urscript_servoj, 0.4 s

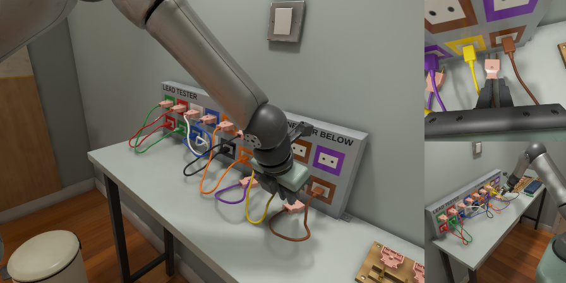R joints 18 50 -25 91 -109 -31 97, 618 -347 60, 50 -7 -86, -14 -99 1, 12. Torso joints 531. Camera 155 -543 403, 66 63 -41, 70 -71 4
servoj([0.3151, 0.8643, -0.4391, 1.5903, -1.8970, -0.5460, 1.7007])
rq_move(228)
set_torso([0.531])

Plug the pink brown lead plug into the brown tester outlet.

servoj([0.3083, 0.8965, -0.4228, 1.5752, -1.8854, -0.5229, 1.7135])
rq_move(168)
